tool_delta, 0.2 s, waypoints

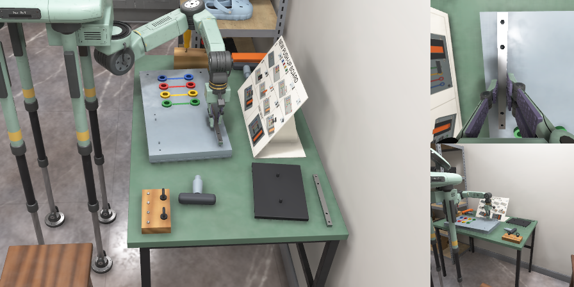R 70 1121 1472, 0 100 0, -99 0 -16, 15. Base. Camera 1197, 4 64 77, 100 -6 0

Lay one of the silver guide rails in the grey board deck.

R500499502500500500492 B499500500
